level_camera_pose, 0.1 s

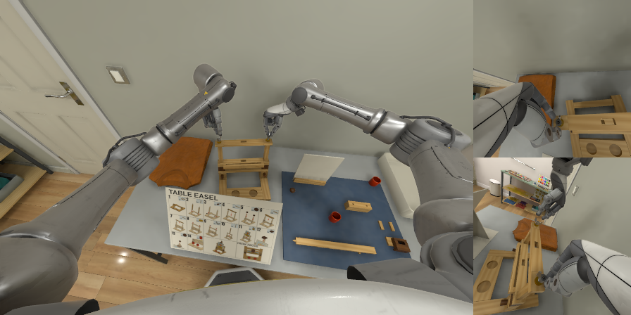R 149 542 568, -3 99 -15, -89 4 45, 0, tips 17 44 134, 19 59 136, 7 48 69, -11 46 61. L -80 521 551, 24 86 -45, 45 -51 -73, 9, tips 16 -33 134, 17 -68 135, 7 -47 80, -11 -43 71. Base. Camera 825, 0 79 62, 100 0 0
R537636392497599485411504545000t500500500i500500500m500500500r500500500 L480630388524586455545449427009t500500500i500500500m500500500r500500500 B500500500

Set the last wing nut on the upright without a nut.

R537637392t501511496i501489496r500499500 Li500500501
